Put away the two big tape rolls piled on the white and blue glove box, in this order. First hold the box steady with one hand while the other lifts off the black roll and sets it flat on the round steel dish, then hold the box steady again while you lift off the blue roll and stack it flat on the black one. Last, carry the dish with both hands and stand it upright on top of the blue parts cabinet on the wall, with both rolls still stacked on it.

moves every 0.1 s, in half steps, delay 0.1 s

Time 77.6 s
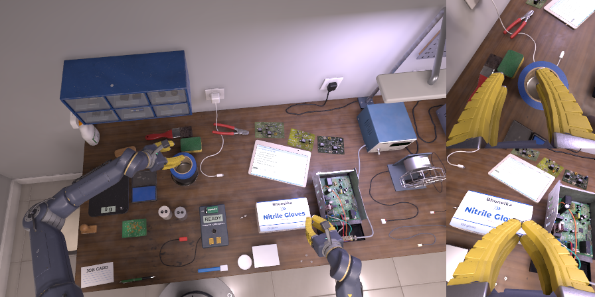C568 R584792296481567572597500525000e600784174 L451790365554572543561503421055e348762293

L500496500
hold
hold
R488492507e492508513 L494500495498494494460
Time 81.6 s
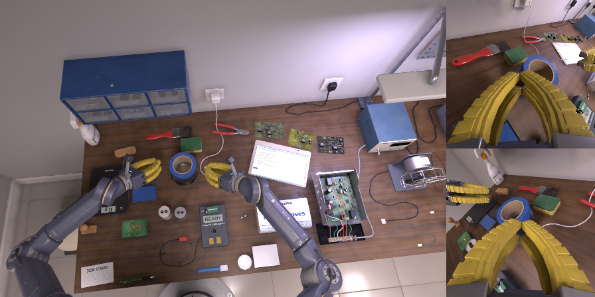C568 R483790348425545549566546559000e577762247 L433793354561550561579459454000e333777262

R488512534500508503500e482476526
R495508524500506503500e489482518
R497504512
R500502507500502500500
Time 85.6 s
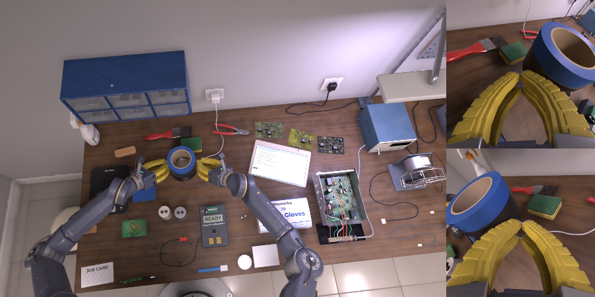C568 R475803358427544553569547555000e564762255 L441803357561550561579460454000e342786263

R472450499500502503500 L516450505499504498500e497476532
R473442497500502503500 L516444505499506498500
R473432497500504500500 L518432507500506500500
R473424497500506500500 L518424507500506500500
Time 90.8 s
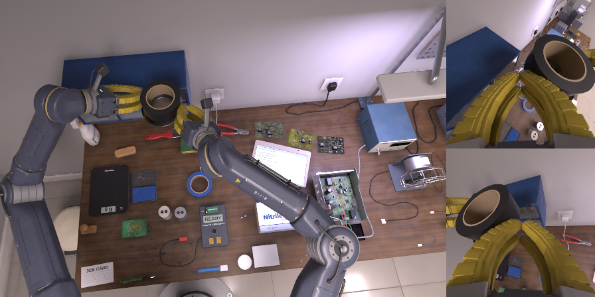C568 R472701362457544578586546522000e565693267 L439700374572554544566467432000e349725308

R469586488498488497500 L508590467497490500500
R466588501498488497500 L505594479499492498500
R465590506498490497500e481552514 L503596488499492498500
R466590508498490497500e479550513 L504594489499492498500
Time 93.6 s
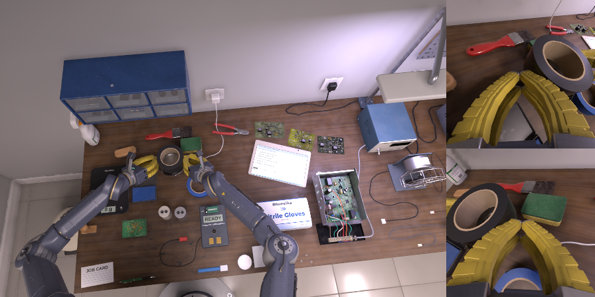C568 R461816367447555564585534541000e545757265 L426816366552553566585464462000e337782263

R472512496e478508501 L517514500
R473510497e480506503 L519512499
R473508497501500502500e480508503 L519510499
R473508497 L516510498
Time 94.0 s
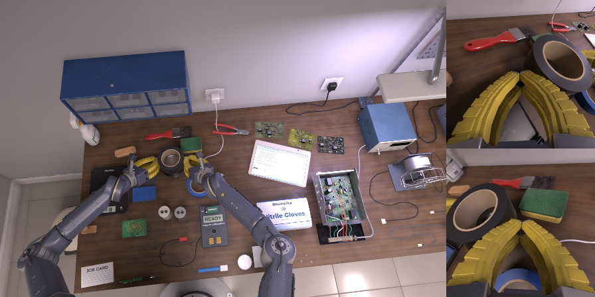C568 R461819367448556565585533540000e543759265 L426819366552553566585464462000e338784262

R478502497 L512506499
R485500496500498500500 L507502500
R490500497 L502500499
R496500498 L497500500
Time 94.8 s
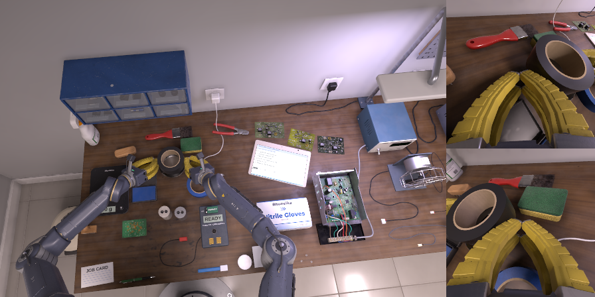C568 R462820367448555565585533540000e544759265 L424820366553553566585463462000e337783261

R514458499 L486462498
R515446497 L485454493
R517432490502496499500 L483442490
R521430477501492494500e554446502 L479434488
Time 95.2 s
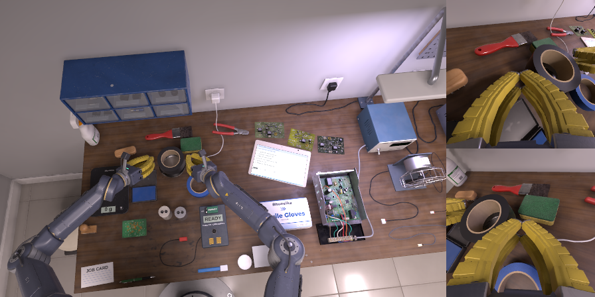C568 R465810366448555565585533540000e549755265 L421811365553553566585464462000e333779261

R520450453502484486500e560442500 L477430489
R513480431503476480500e558446494 L478434491e462446506
R509502418503472478500e551452492 L483446490500502500500
R508510417502470476500 L487458492
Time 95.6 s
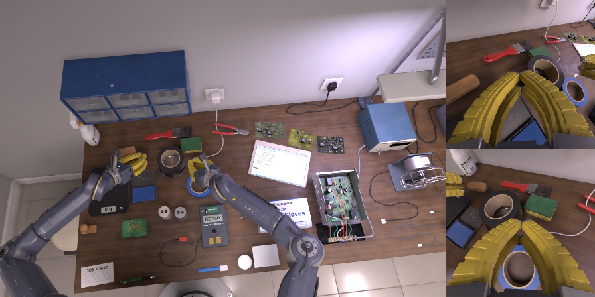C568 R469801355446559560582523552000e561745264 L416797362553553566585464462000e325769261

R507512418502470476500 L495476496
R506512421503472478500 L498492501
R507512428502474479500
R506510438501478482500e516456501
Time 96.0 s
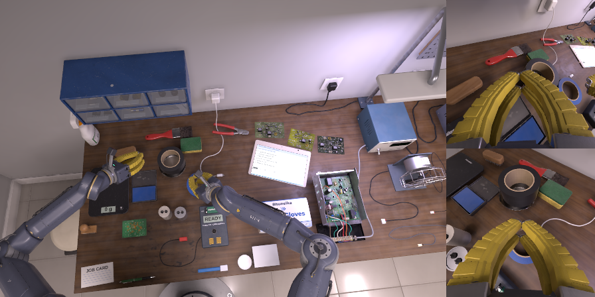C568 R470803338446567551573508568000e569737263 L415793362553553566585464461000e322764262

R505508449499482486500e510462503 L500500500
R503506460499486488500e507472502
R502504479500492493500e502482503
Re500492503
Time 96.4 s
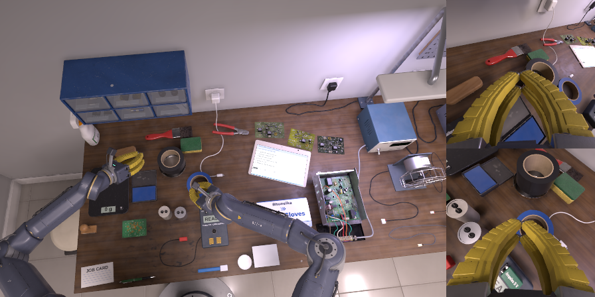C568 R471804329447572545565500576000e572730263 L415793362553553566585464461000e322764262

hold
hold
R496504501500498500540
R491512502501498502540
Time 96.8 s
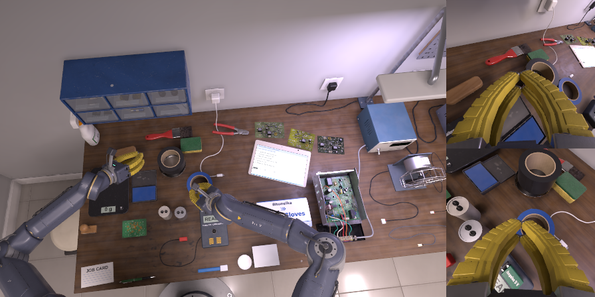C568 R471805328447572545564500577000e572729263 L415793362553553566585464461000e322764262

R488518507503500500540
R487522509503502500540
R486524511502500499540
R488526511502500499540
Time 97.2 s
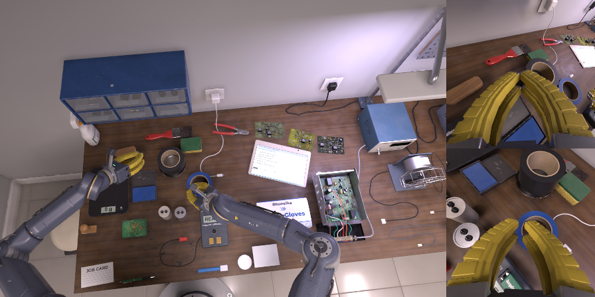C568 R469809330447571546564499577015e570733263 L415793362553553566585464461000e322764262

R488526511503500500532
R489526508
R492526509
R493528508
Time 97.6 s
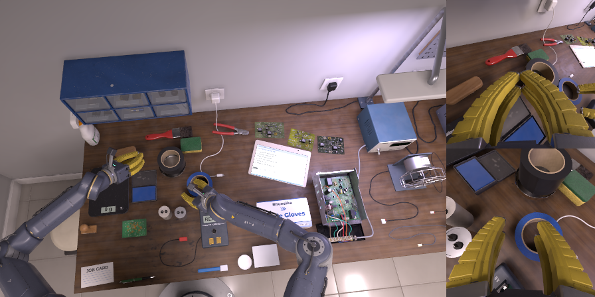C568 R466814332446571546564498577055e566738264 L415793362553553566585464461000e322764262

R495528504
R497530502e488518501
R497528502
R497522502
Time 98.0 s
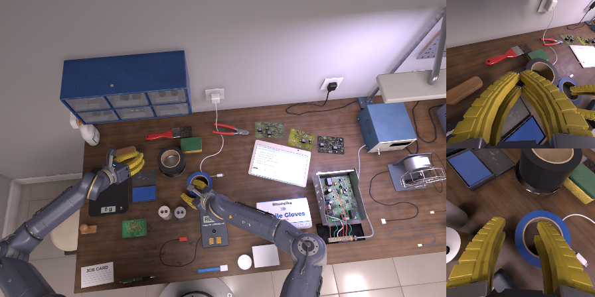C568 R465820333446571546564498577055e564742264 L415793362553553566585464461000e322764262

R500514500
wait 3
R500500500500500500460
R500500500500500500460
R500500500500500500460
hold
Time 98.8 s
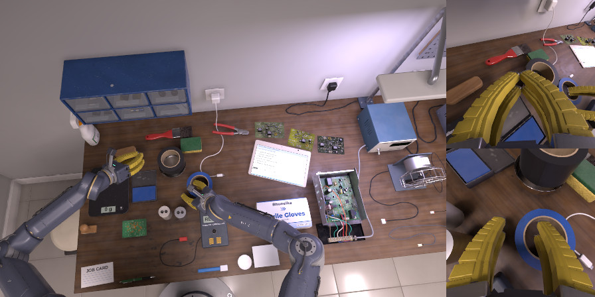C568 R465823333446571546564498577055e563745264 L415793362553553566585464461000e322764262

hold
R500500500500500500460
R500500500500500500462
hold
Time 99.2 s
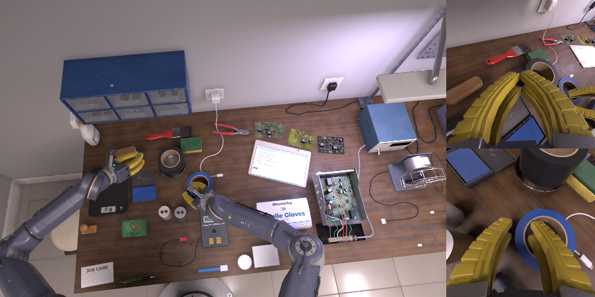C568 R465823333446571546564498577025e563745264 L415793362553553566585464461000e322764262

hold
hold
R500490500
R498472501
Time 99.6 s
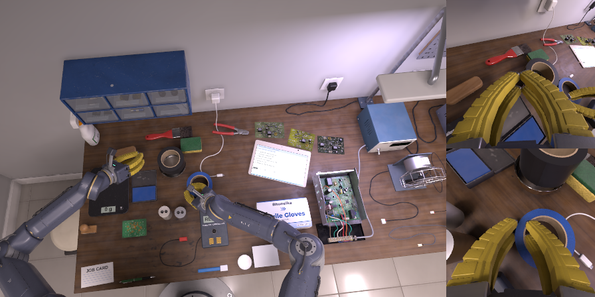C568 R465823333446571546564498577013e563744264 L415793362553553566585464461000e322764262

R497452502
R497438502497500500500e507446512
R498430504e506436515
R497430502e505436514
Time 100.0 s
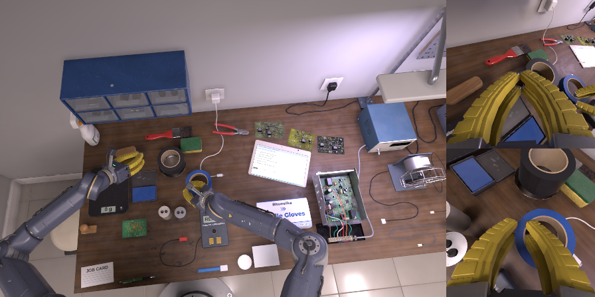C568 R465816333447571546564498577013e564738265 L415793362553553566585464461000e322764262

R492430506
R485432513497500500500
R468444524
R450462540
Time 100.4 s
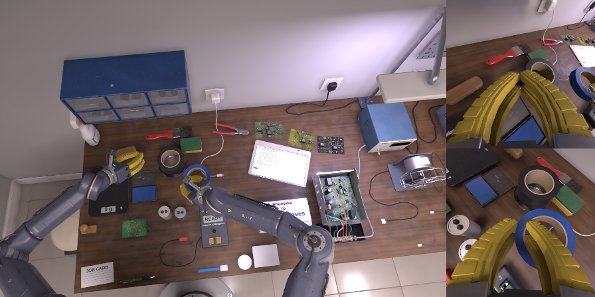C568 R463799335447572545564500577013e564725268 L415793362553553566585464461000e322764262

R434480551e424482531
R425492560e409492532
R427500559e407504526
R432502553
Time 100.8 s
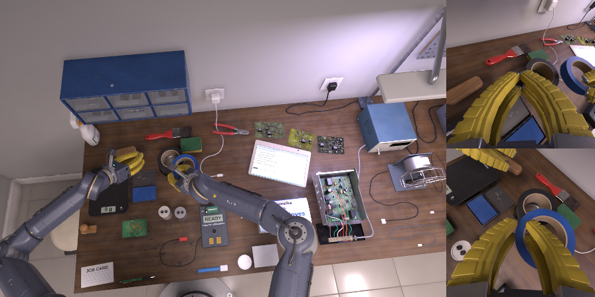C568 R450794345447572544564500577013e549720274 L415793362553553566585464461000e322764262

R445502543
R457502536
R473502525
R488502511
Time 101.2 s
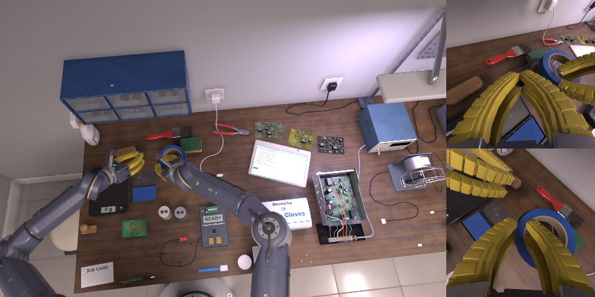C568 R438794353447572544564500577013e533723278 L415793362553553566585464461000e322764262

hold
hold
hold
R493512508500500503500
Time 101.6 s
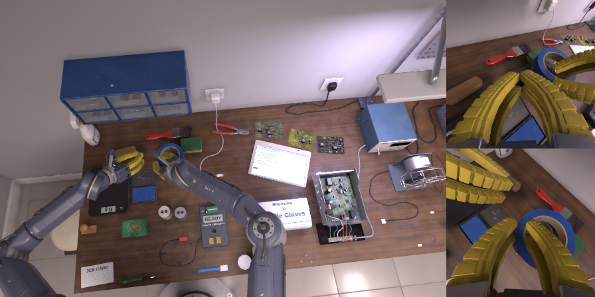C568 R436794356447572545564500577013e531724278 L415793362553553566585464461000e322764262

R488526514498500504500
R488528511498500504500
R492520506
R498516504
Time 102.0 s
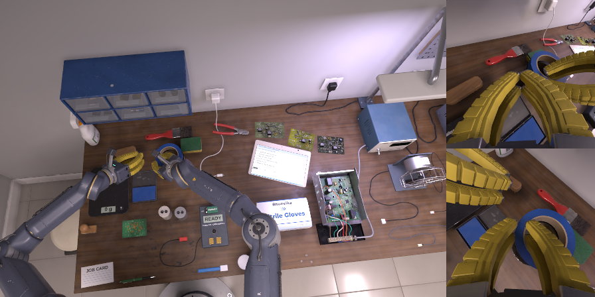C568 R434799358445571543564503577013e528729277 L415793362553553566585464461000e322764262

R500516503
R500510500
R502504499
hold
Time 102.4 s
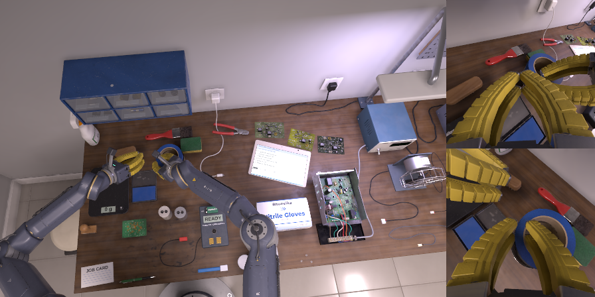C568 R433802358445571544564503577013e526732277 L415793362553553566585464461000e322764262

hold
R500500500500500500540
hold
hold
hold
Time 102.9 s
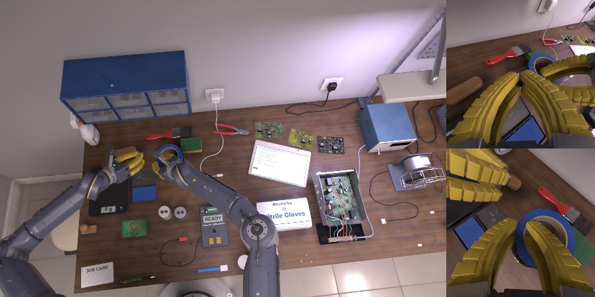C568 R434802358445571544564502577019e526732277 L415793362553553566585464461000e322764262

hold
hold
R500496500
R502476499
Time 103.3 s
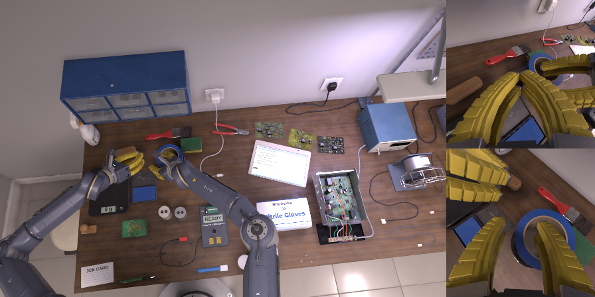C568 R434802358445571544564502577054e526732277 L415793362553553566585464461000e322764262

R505454496
R508434494
R508432494
R504454495
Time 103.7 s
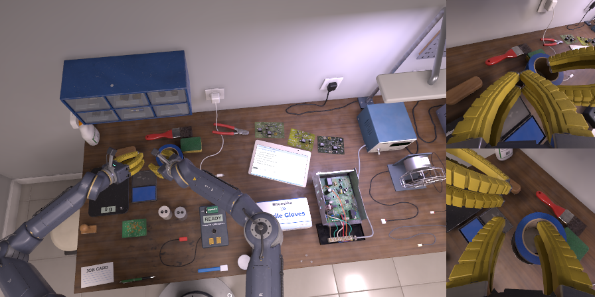C568 R434795357445571544564502577054e530725278 L415793362553553566585464461000e322764262

R500484497
hold
R501500502
R504500502498500501460
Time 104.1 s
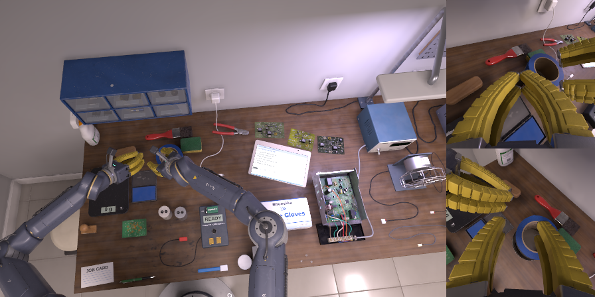C568 R435787357445571544564502577054e531721278 L415793362553553566585464461000e322764262

R518500504498506507460 L503500500
R536500508497510512460 L506500501
R551500512497514517500 L507500502
R558502514495518521460 L507500502
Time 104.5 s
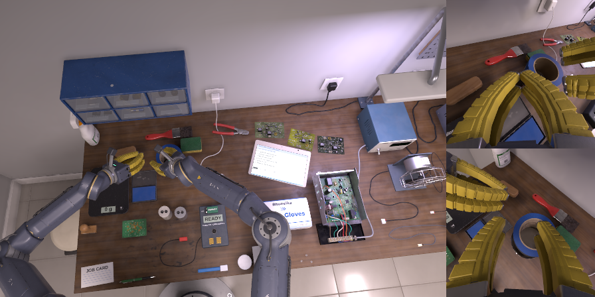C568 R439787358444569545567506574053e535722277 L415793362553553566584464461000e323765262

R563504515495520524460e561526482 L507500502
R567506517496522525469 L507500502
R563512515496522525500 L505500504
R559516513495520524500 L505500504
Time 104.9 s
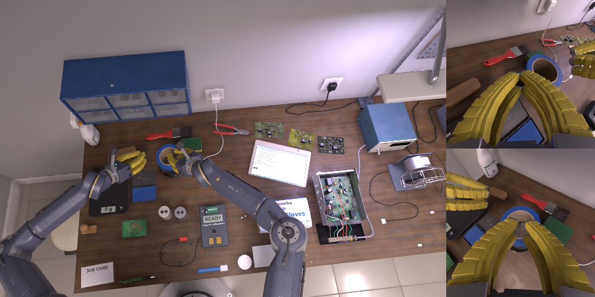C568 R450787361440563550574518565011e548728274 L417793362553553566584463461000e324766263

R551518512495518521500 L504500502
R543518511496516518500 L506500501
R533514508498512514500 L506500501
R528510507498510511500 L504500502
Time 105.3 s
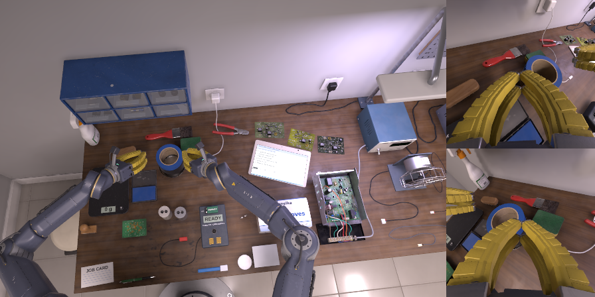C568 R463791364438554557578535552000e557737269 L418793363553553566585464461000e325766263

R516506505
R504504502500502503500
hold
hold
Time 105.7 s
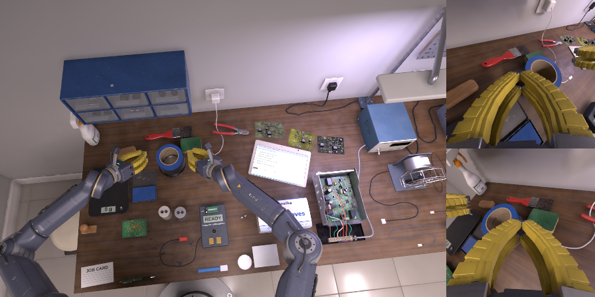C568 R467793365438551560579539548000e559741267 L418793363553553566585464461000e325767264

R484498495502494493540 L498494494498498497540
R466496491504488485540 L495488486492496493540
R449494488505484479540 L494484482490496490540
R442494486505482476540 L495482479490496490540
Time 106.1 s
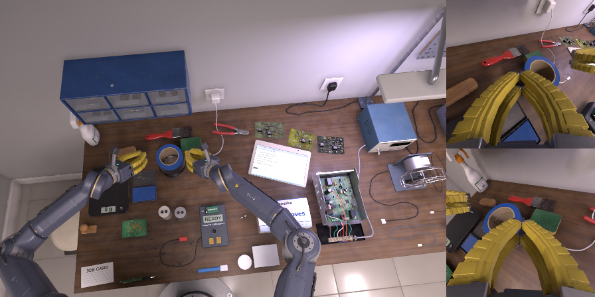C568 R464792364438553558578535552000e557739268 L418791362554553566584461463000e324766263

R438492484505480474540 L493480478491494487540
R434494481504480472540 L491478474489492486533
R434494481504480472528e437446526 L490478473487492485500
R437492482505478474500 L490476473487494485500
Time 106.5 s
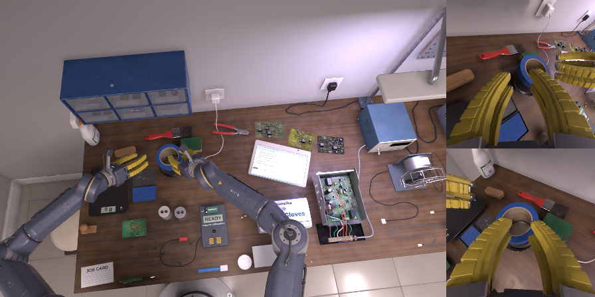C568 R451791360441562552575518564039e546730274 L416787357556553564582450470039e322765259

R444494484505480476500 L490476473487494485500
R452500488503484480500 L493476473487494485500
R462514496502490486500 L492478476488494487500
R472528503501494492500 L493480480489494488500
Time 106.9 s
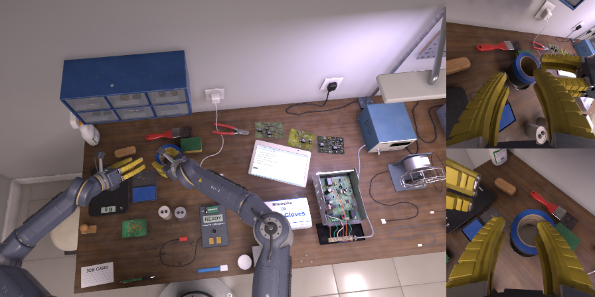C568 R438790357446570546567503574055e534722278 L414782351558553562577439480047e318763255

R480538507 L494484482490496490500e489492486
R490542507 L495486484493496490500e491492487
R495542504 L497488485494496492500e493496488
R498536501 L496490491495498494500e496500491
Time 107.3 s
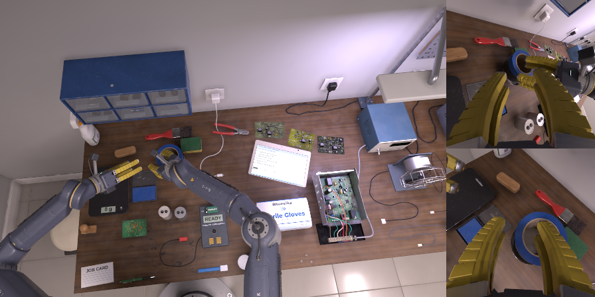C568 R434797358447572545565500576055e527727278 L413778347560553560572432487047e316762252

R500522500 L498496494
R500508500
hold
hold
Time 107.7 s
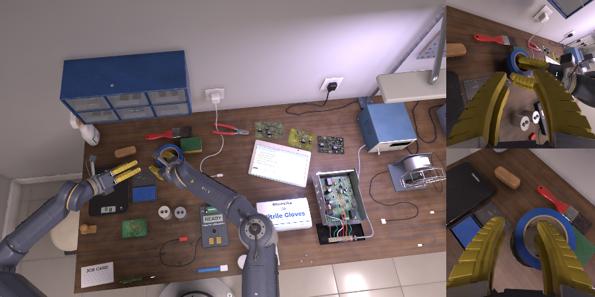C568 R434803358447572545565500576055e525731277 L413777345561552560570430489047e316762251

R500500500500500500460
R500500500500500500460
R500500500500500500460
R500500500500500500460
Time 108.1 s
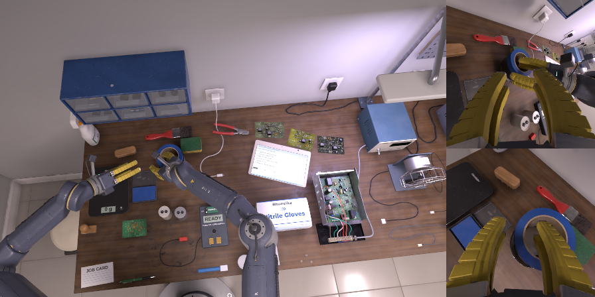C568 R434803358447572545565500576049e525731277 L413777345561552560570430489047e316762251

R500500500500500500460
R500500500500500500469
hold
hold
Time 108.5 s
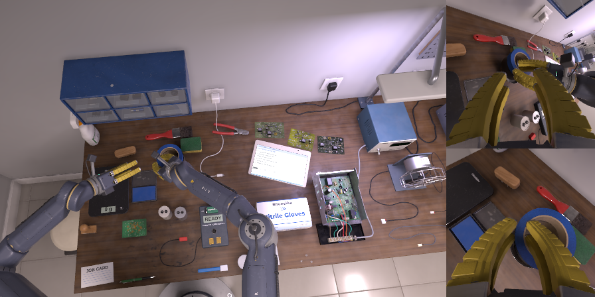C568 R434802358447572545565500576014e525731277 L413777345561552560570430489047e316762251

R500498500
R500488500497504502500 L502498499499498498500
R500474500493506508500 L506494498495498496500
R500462500491510514500 L508494497494498495500
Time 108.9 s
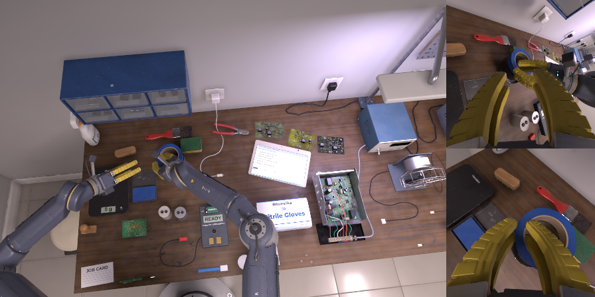C568 R434801358447572545567502575013e526730277 L413777345561552560570429490047e316762251

R500456500489510518500 L509494496495496494500
R502454499489512518500 L510494493495496494500
R503458498486512518500 L510492493495496494500
R508464497485514521500 L509492496492496493500
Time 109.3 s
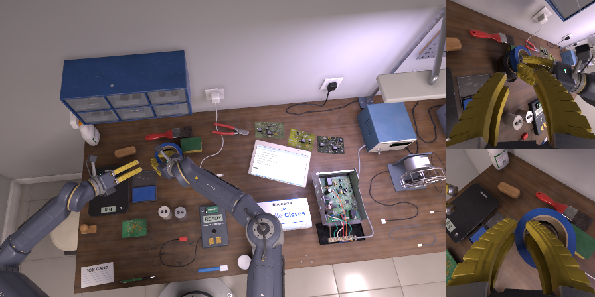C568 R434792358442569544571517568013e530728277 L415775344562552559567426495047e317764251

R512468496484516522500 L511492494492496493500
R514472492482516526500 L512492493493498490500
R514472492480518527500 L512492493493496490500
R514472492482518526500 L512490493491496492500
